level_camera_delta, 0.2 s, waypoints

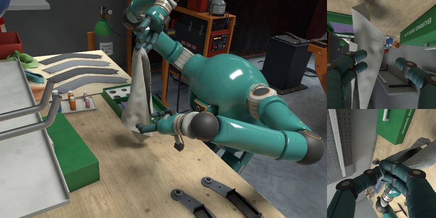R -57 276 843, -40 64 -65, 34 77 54, 0, tips 0 -4 144, 12 5 146, -12 7 146. L -14 476 719, -62 43 66, -73 2 -69, 48, tips 0 33 145, 12 -32 146, -12 -32 146. Base. Camera 654, 4 51 86, 100 -7 0

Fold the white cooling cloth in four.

R500500500500500500500t500508496i500493497m500492496 L501508498502508504501t500500500m500499500
